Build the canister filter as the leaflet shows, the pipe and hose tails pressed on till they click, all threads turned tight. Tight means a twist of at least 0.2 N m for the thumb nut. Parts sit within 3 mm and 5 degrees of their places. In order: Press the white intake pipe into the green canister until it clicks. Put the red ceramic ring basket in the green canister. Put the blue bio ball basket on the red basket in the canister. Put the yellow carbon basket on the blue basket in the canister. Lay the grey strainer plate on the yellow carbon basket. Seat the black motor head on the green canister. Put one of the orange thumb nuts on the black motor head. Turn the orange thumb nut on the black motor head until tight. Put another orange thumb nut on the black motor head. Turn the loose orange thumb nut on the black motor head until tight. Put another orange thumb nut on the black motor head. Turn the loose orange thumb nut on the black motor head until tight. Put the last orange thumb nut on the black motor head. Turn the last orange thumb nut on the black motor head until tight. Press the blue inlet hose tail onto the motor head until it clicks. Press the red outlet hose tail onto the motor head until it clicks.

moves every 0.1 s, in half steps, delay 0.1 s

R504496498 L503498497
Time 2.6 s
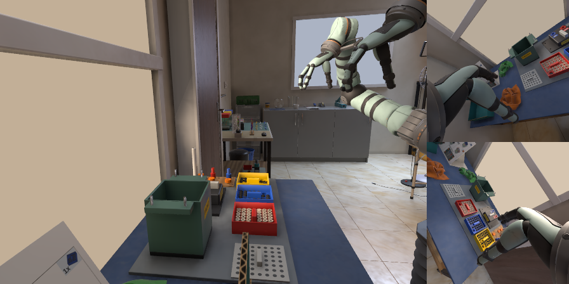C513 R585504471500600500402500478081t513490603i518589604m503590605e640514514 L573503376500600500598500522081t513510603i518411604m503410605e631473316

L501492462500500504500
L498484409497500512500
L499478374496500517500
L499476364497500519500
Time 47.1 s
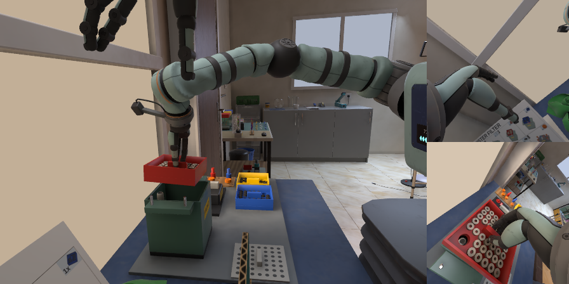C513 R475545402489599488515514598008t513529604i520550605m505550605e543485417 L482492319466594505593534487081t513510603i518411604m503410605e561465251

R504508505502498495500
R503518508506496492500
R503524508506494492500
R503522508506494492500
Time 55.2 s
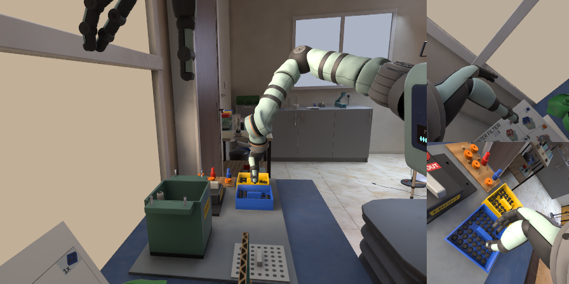C513 R531580459496596473514527595030t512518604i520560605m505561605e576482479 L482492319467594505593534487081t513510603i518411604m503410605e561465251

R502498499
hold
hold
hold
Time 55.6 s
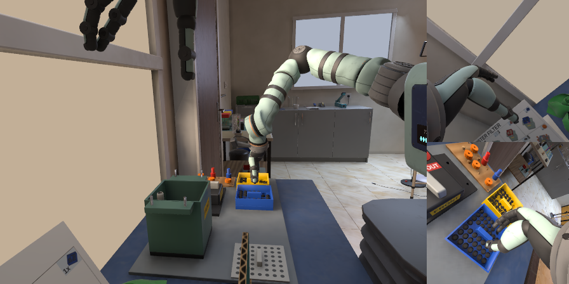C513 R531580459496596473514528595030t512518604i520560605m505561605e575482478 L482492319466594505593534487081t513510603i518411604m503410605e561465251

R500516500
R500536500500502500500
R502540499e471516485
R502536499e466508476
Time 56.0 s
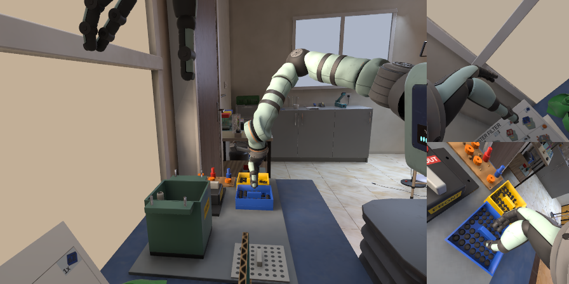C513 R531586459496596473514528595030t512518604i520560605m505561605e573484478 L482492319466594505593534487081t513510603i518411604m503410605e561465251

R500530500e464500470
R502526499e470502474
R502512499e481500483
R504502499
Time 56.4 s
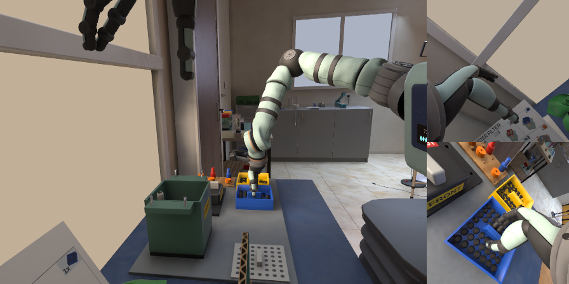C513 R530593459496596473514528595030t512518604i520560605m505561605e567485473 L482492319466594505593534487081t513510603i518411604m503410605e561465251

hold
hold
Rt500503500i500499500m500498500
Rt500505500i500497500m500495500
hold
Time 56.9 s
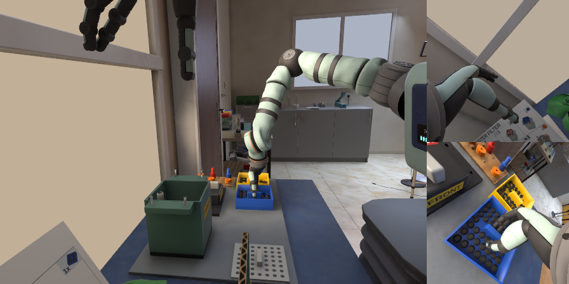C513 R531593459496596473514528595029t512518604i520560605m505560605e566485472 L482492319466594505593534487081t513510603i518411604m503410605e561465251

Rt500504500i500497500m500495500
Rt500504500i500497500m500495500
Ri500497500m500495500
Rt500503500i500497500m500495500
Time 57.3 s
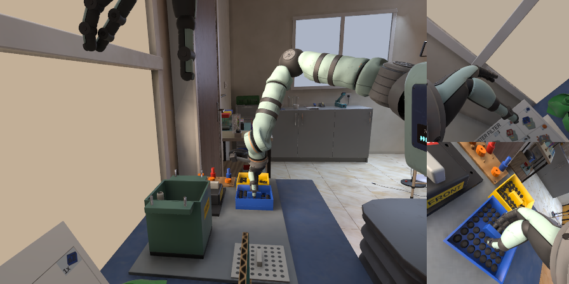C513 R531593459496596473514527595019t513524604i520556605m505554605e566485472 L482492319466594505593534487081t513510603i518411604m503410605e561465251

Rt500504500i500497500m500501500
R502498499t500504500i500497500m500501499
Rt500504500i500497500
Rt500504500i500497500m500501500
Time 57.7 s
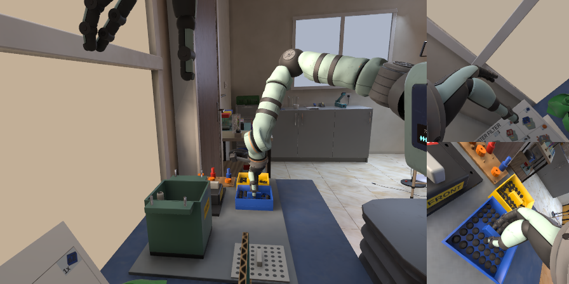C513 R531593459496596473514528595013t513527604i520553605m505553605e566485472 L482492319466594505593534487081t513510603i518411604m503410605e561465251

Rt500501500i500501500
Rt501506498i500498499m500498499
Rt501512496i499495498m500494498
R502494499t502515494i499492498m500493497
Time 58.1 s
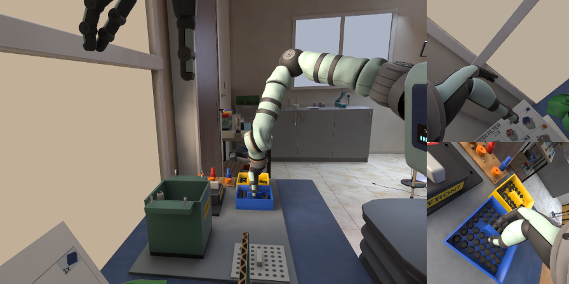C513 R531593459496596473514527595011t513529605i520553605m505553605e566485472 L482492319466594505593534487081t513510603i518411604m503410605e561465251

R502470499e517494513
R502444499m499493498e538492529
R501432497500498500500t501512495i498492497e542490530
R498428494500492500500t501512496i498491497e538488523
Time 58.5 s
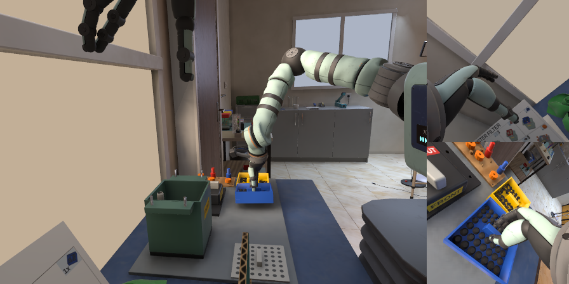C513 R530587459496596473514527595008t513532603i520552605m505552605e570483475 L482492319467594505593534486081t513510603i518411604m503410605e561465251

R481430481501468502500m500493497e522486509
R465434468503444501500e508482497
R458438459503434501500
R458438458501432504500
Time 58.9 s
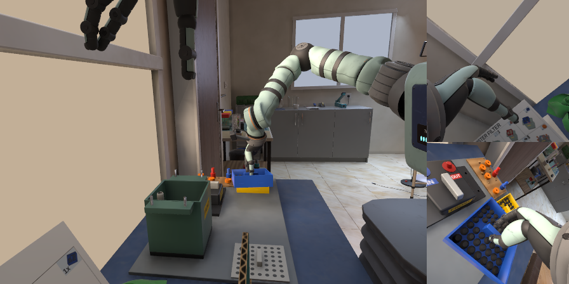C513 R527572455502596474492527596008t513531604i519552605m505552605e577479478 L482492319466594505593534487081t513510603i518411604m503410605e561465251

R460440457501432504500
R460440457501434504500
R460440459501434504500
R460440459501432504500
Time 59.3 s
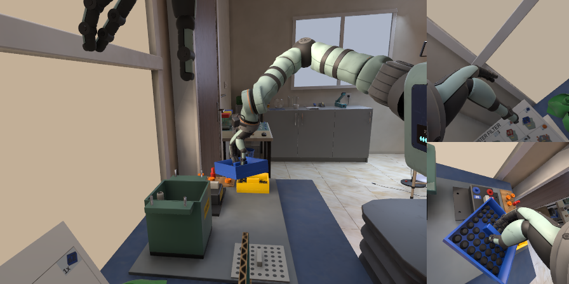C513 R517559446512597479445524580008t513531604i519552605m505552605e577476477 L482492319466594505593534487081t513510603i518411604m503410605e561465251

R460440457501432502500
R460440457501432502500
R460440457501432504500
R462440456501432504500
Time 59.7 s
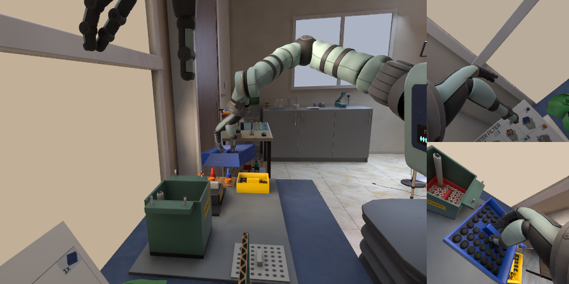C513 R508547437520597488412523542008t513531604i519552605m505552605e576475476 L482492319466594505593534487081t513510603i518411604m503410605e561465251

R462446458501432504500
R462456458501432504500e473506482
R462468458501430504500e467512480
R462478458499430504500
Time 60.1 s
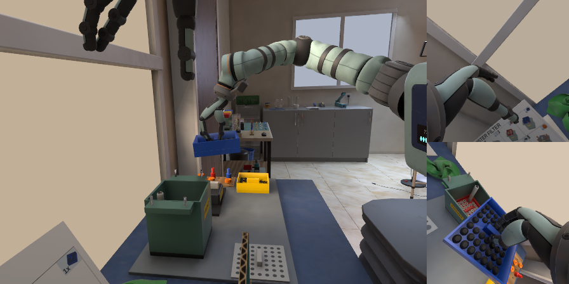C513 R499536427520598500402520493008t513531604i519552605m505552605e572475473 L482492319466594505593534487081t513510603i518411604m503410605e561465251

R464492457499432504500
R464504457499432503500
R463516460497432503500
R463524460497432503500
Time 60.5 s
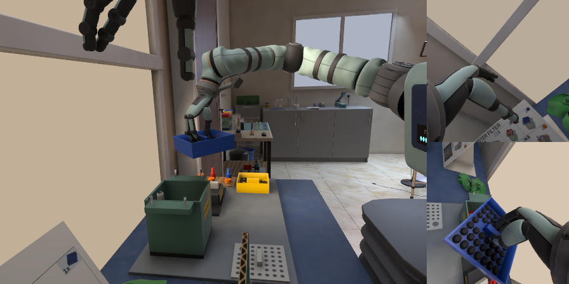C513 R490534418516598510419519445008t513531604i519552605m505552605e563482468 L482492319466594505593534487081t513510603i518411604m503410605e561465251

R465530459497432503500
R465532459498432505500
R463534460498432505500
R466532463497436503500t500512495i499492497
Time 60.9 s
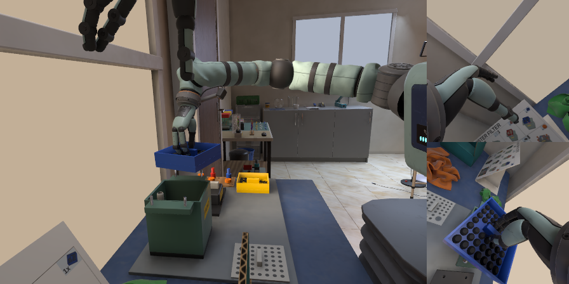C513 R480542408507599514463515408008t513531604i519551605m505552605e548498451 L482492319466594505593534487081t513510603i518411604m503410605e561465251

R481518477499460503500
R497502492
hold
hold
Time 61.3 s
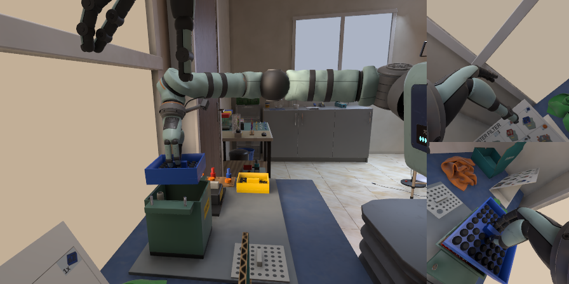C513 R475546404503599514486514402008t512531604i520551605m505552605e544501443 L482492318467594505593534487081t513510603i518411604m503410605e561465251

R503496503
hold
R502504499
R504514501499504503500
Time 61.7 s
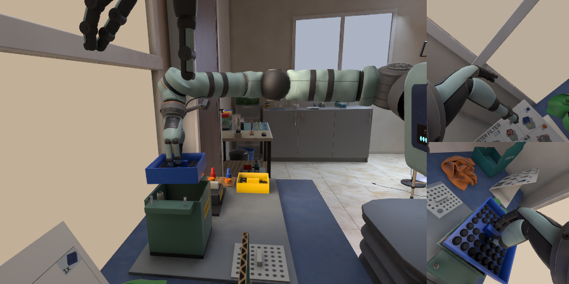C513 R475546404502599514486514402008t512531604i520551605m505552605e544501443 L482492319466594505593534487081t513510603i518411604m503410605e561465251

R505522502498506505500
R505526502498504505500
R505518502497502503500
R503506501
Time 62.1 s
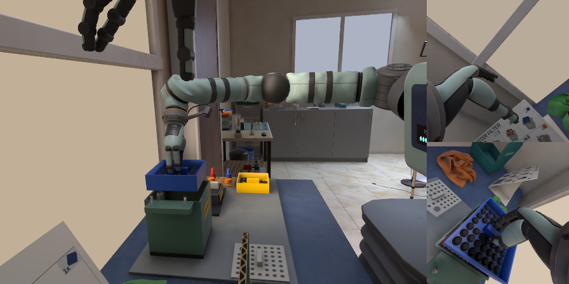C513 R475551404500599513483513402008t512531604i520551605m505552605e545504446 L482492319466594505593534487081t513510603i518411604m503410605e561465251

hold
hold
R504496501
R505498502
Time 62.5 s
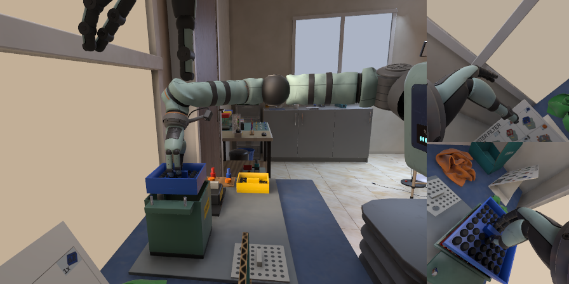C513 R475552404500599512482512402008t512531604i520551605m505552605e546505447 L482492319466594505593534487081t513510603i518411604m503410605e561465251

R507502502500502500500
R506506500t502512496m500493496
R504510499
R502512499
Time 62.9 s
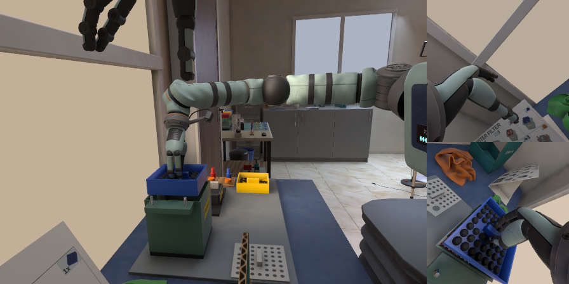C513 R476554404500599512481512402008t512531604i520551605m506551605e546506447 L482492319466594505593534487081t513510603i518411604m503410605e561465251

R503512501
R504508501
R504502501
hold
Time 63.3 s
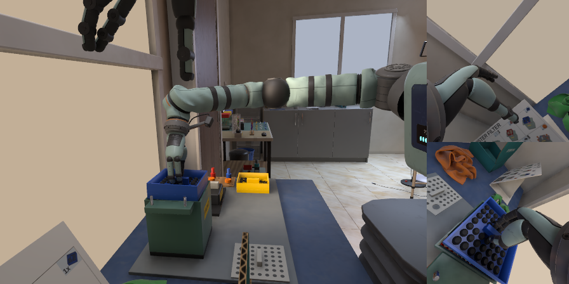C513 R476557404500599512481512402008t513531604i520551605m506551604e546507447 L482492319466594505593534487081t513510603i518411604m503410605e561465251

hold
R503518501503500501500
R503542501
R502550499502498499500
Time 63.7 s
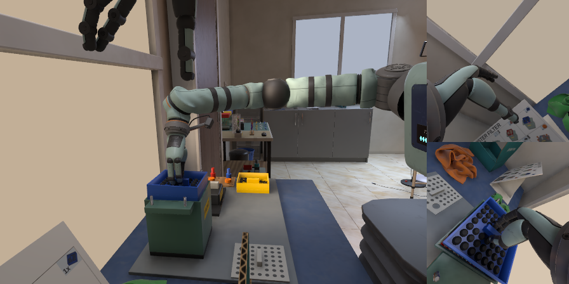C513 R476559404500599513481512403008t513531604i520551605m506551604e546508447 L482492319466594505593534487081t513510603i518411604m503410605e561465251

R502548499502498499500
R503550501504498499500
R503548501
R504540499
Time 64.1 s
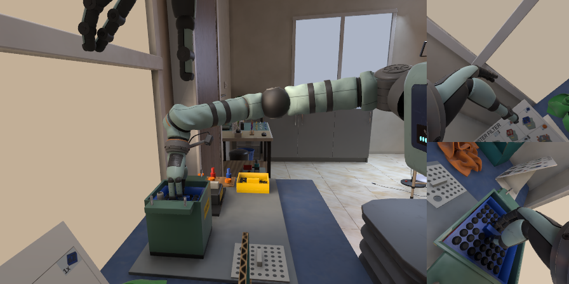C513 R475571404501599515483514403008t513531604i520551605m506551604e545515444 L482492319466594505593534487081t513510603i518411604m503410605e561465251

R504530499503500501500
R504524501
R503516501
R503506501
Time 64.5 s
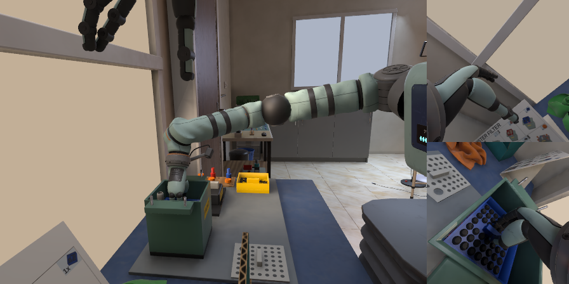C513 R475580404501599516483516403008t513531604i520551605m506551604e545520441 L482492319466594505593534487081t513510603i518411604m503410605e561465251

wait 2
Rt501506498i500497499m499497499
Rt499500500i500499500m500499500
Rt500499500i500501500m500501500
Rt500498500i500502500m500502500
Rt500498500i500503500m500503500
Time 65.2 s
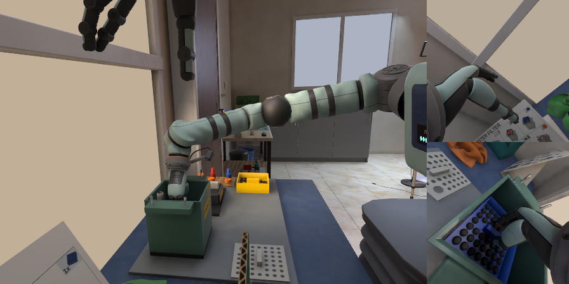C513 R475580404501599516483516403011t512529604i520552605m506552604e545520441 L482492319466594505593534487081t513510603i518411604m503410605e561465251

Rt500498500i500503500m500503500
Rt500491500i500507500m500507500
hold
Rt500492500
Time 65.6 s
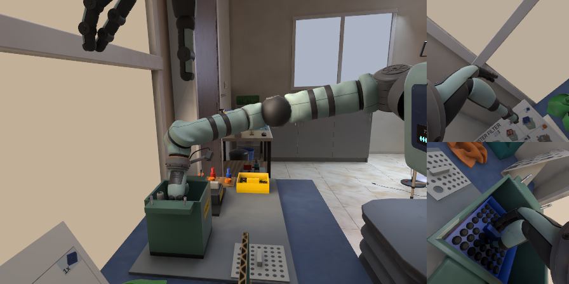C513 R475581404501599516483516403023t512522604i520558605m506558604e545520441 L482492319466594505593534487081t513510603i518411604m503410605e561465251

Rm500502501
Ri500501501
hold
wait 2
R504470501e496480501
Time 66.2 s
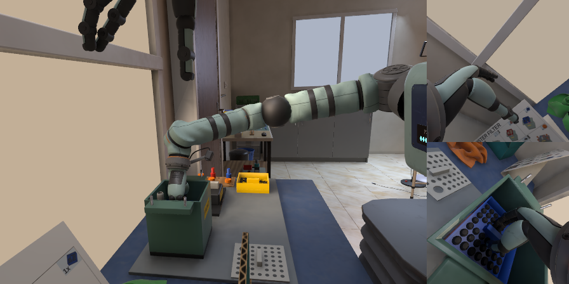C513 R475580404501599516483516403030t512518604i520560606m506560605e545520441 L482492319466594505593534487081t513510603i518411604m503410605e561465251

R504428501e496456512
R503398503e496446514
R504388501e497444510
R517396519497500499500e507448527
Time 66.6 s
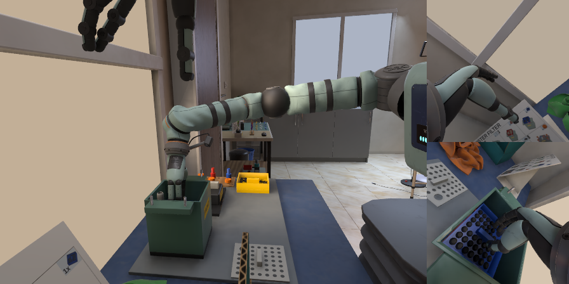C513 R475565404500599516483516403030t512518604i520560606m506560605e545509445 L482492319466594505593534487081t513510603i518411604m503410605e561465251

R538416555496500495500 L503496501
R557442586494500494500
R570468605493500492500
R574494610493500492500
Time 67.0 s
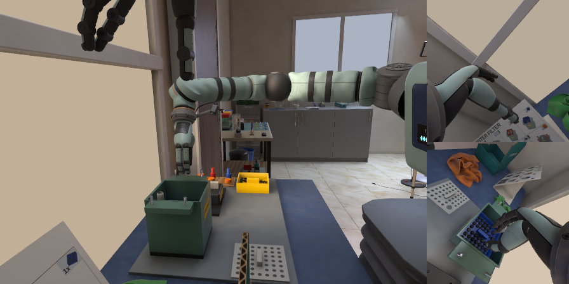C513 R482549414502599514483514402030t512518604i520560606m506560605e551503457 L482492318466594505593534487081t513510603i518411604m503410605e561465251

R573522608493500492500e565510579
R572540604493500492500e562516568
R570548603495500491500e562520557
R570550603495500491500e559520547
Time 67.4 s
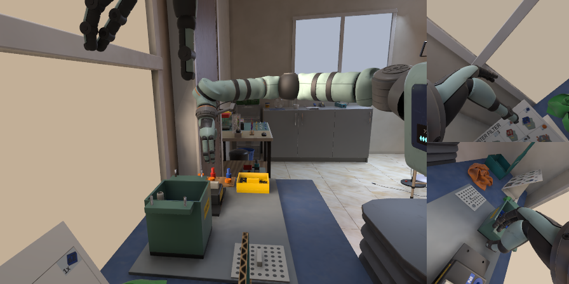C513 R498553437507599508484509402030t512518604i520560606m506560605e566504476 L482492319466594505593534486081t513510603i518411604m503410605e561465251

R571550602493500492500
R571550602493502492500
R569548601495500491500
R568548599495500493500
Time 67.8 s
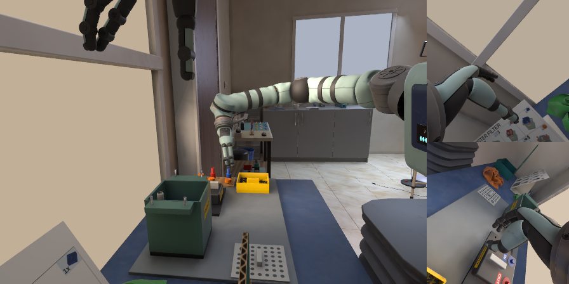C513 R513564460513599503483505402030t512518604i520560606m506560605e580508486 L482492319466594505593534486081t513510603i518411604m503410605e561465251

R568546599495500493500e539532516
R568546599495500493500e536548511
R566548600495500493500e522558503
R552536577496500495500e512548498
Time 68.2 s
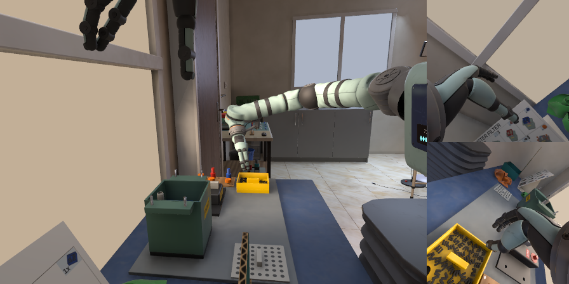C513 R528575482518598499484501401030t512518604i520560606m506560605e590515490 L482492319466594505593534486081t513510603i518411604m503410605e561465251

R527516535499500496500
hold
hold
hold
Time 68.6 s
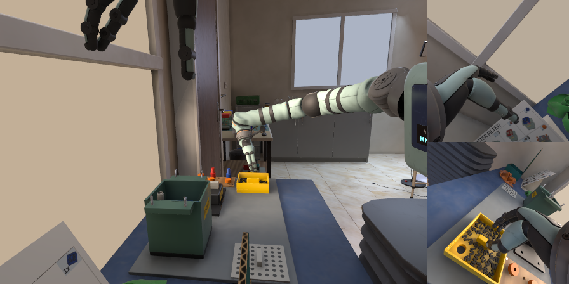C513 R535580492520598496483500401030t512518604i520560606m506560605e592521490 L482492319466594505593534486081t513510603i518411604m503410605e561465251

hold
hold
R501498497
hold
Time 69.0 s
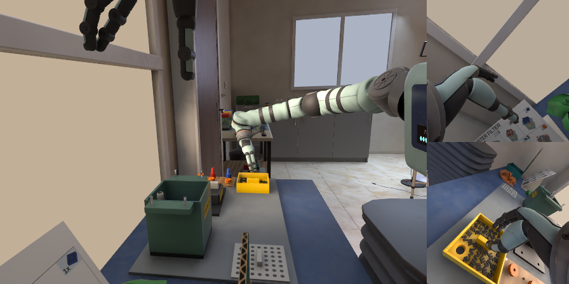C513 R535580492520598497484500401030t512518604i520560606m506560605e592521490 L482492319466594505593534486081t513510603i518411604m503410605e561465251

hold
hold
R501524497e493528492
R501552497e488552483
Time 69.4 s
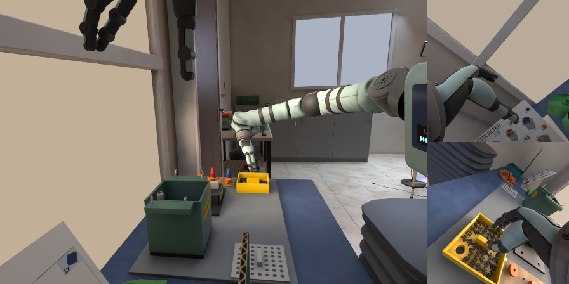C513 R535581492520598497483500401030t512518604i520560606m506560605e592521490 L482492319466594505593534486081t513510603i518411604m503410605e561465252

R501556497e487550481
R502544499e488536483
R503522497
R503504497
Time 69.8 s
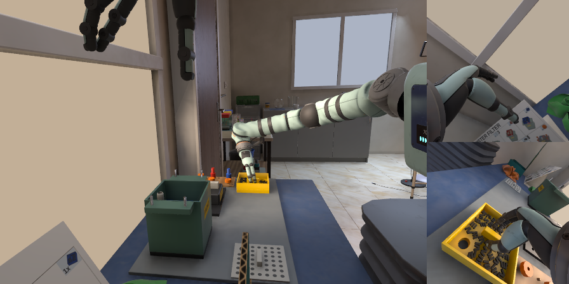C513 R534593492521598496484500401030t512518604i520560606m506560605e589530487 L482492319466594505593534486081t513510603i518411604m503410605e561465252

hold
hold
Rt501502501i500496500m500497500
Rt501505501i500493500m500495500
